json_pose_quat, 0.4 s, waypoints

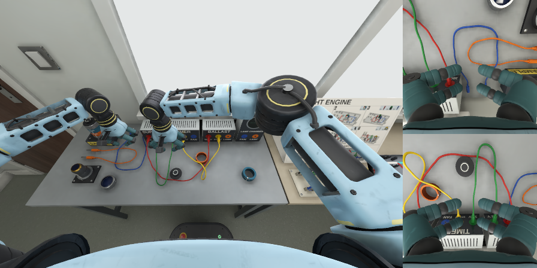R 421 129 125, 0 1 -100, 0 100 1, 23, tips 19 -20 109, 19 20 109, -19 20 109, -19 -19 109. L 456 329 110, 0 0 -100, 3 100 0, 23, tips 19 19 109, 19 -20 109, -19 -20 109, -19 19 109. Base. Head 0 52. Camera 129 2 592, 61 0 -79, 0 -100 0
{"right": {"position": [0.421, 0.129, 0.125], "rotation": [0.001, 0.000, -1.000, -0.003], "gripper": 0.023, "thumb": [0.019, -0.020, 0.109], "index": [0.019, 0.020, 0.109], "middle": [-0.019, 0.020, 0.109], "ring": [-0.019, -0.019, 0.109]}, "left": {"position": [0.456, 0.329, 0.110], "rotation": [0.002, -0.014, -1.000, -0.001], "gripper": 0.023, "thumb": [0.019, 0.019, 0.109], "index": [0.019, -0.020, 0.109], "middle": [-0.019, -0.020, 0.109], "ring": [-0.019, 0.019, 0.109]}, "base": [0.000, 0.000, 0.000], "head": [-0.002, 0.906]}

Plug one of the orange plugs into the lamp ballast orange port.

{"right": {"gripper": 0.024}, "left": {"position": [0.454, 0.327, -0.003], "rotation": [-0.001, -0.002, -1.000, 0.000], "thumb": [0.019, 0.020, 0.109], "middle": [-0.019, -0.020, 0.110]}, "head": [-0.004, 0.906]}
